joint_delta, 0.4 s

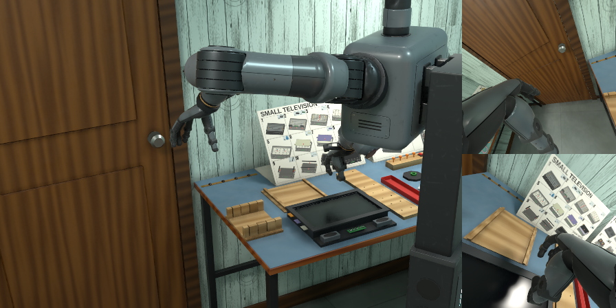R joints -13 63 -49 121 -7 -71 110, 347 -311 112, -6 3 -100, 74 -67 -7, 24, tips 18 18 107, 26 74 109, 6 44 75, -13 41 66. L joints 84 85 -88 118 -116 54 -117, 530 198 386, 0 1 -100, -100 0 0, 96, tips 17 13 122, 29 -106 123, 6 -107 125, -18 -107 121. Torso joints 850. Base. Camera -432 1310 968, 56 -73 -39, -81 -59 -5

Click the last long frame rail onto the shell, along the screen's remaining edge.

R397627582596531534527499t500499500i500500500m500500500r500500499 L500499500499500500500500 B500500500
